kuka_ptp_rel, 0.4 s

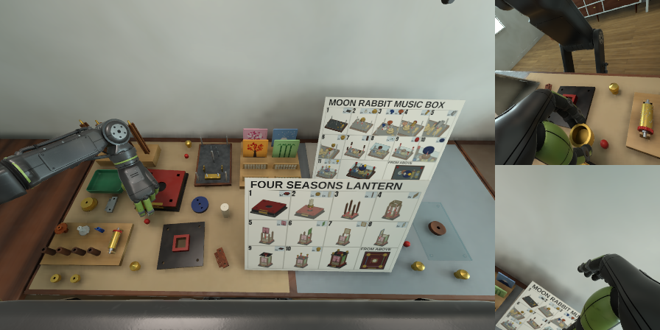R joints 116 48 -74 82 82 -97 32, 530 -289 572, -1 0 -100, 100 0 -1, 96, tips 15 -12 123, 21 106 124, 4 106 125, -13 107 122, -28 104 102. L joints 59 54 -80 82 106 -95 -108, 354 312 98, -15 15 -98, 74 68 -1, 30, tips 15 -23 124, 23 -67 125, 6 -68 125, -10 -43 56, -22 -41 51. Torso joints 475. Base. Head 0 55. Camera 96 0 682, 57 0 -82, 0 -100 0

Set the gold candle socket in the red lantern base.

L: PTP_REL {A1 0.98, A2 1.39, A3 0.65, A4 -3.12, A5 5.50, A6 5.22, A7 8.40}
L: GRIP(15.1)
